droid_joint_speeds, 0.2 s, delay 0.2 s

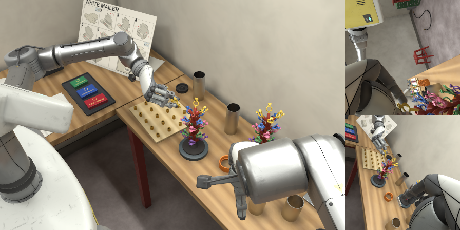R joints 80 96 -49 133 -71 64 -161, 387 -196 389, 0 0 -100, 71 70 0, 104, tips 9 -10 133, 25 112 135, 7 113 135, -11 113 131. L joints 33 73 -28 110 145 -59 -140, 562 222 224, 55 -71 -43, 76 64 -8, 6, tips 16 -34 135, 17 -66 136, 7 -47 70, -11 -45 62. Torso joints 721. Base. Camera 69 -405 960, 43 56 -71, 77 -64 -3

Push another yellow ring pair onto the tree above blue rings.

[0.01, 0.01, 0.01, 0.00, 0.02, 0.01, 0.00, 0.00, 0.000, 0.000, 0.000, 0.000, 0.000, 0.000, 0.000, 0.000, 0.000, 0.000, 0.000, 0.000, 0.01, -0.21, 0.07, -0.11, -0.10, -0.15, -0.03, 1.00, 0.000, 0.000, 0.000, 0.000, 0.000, 0.000, 0.000, 0.000, 0.000, 0.000, 0.000, 0.000, -0.005, 0.000, 0.000, 0.00]
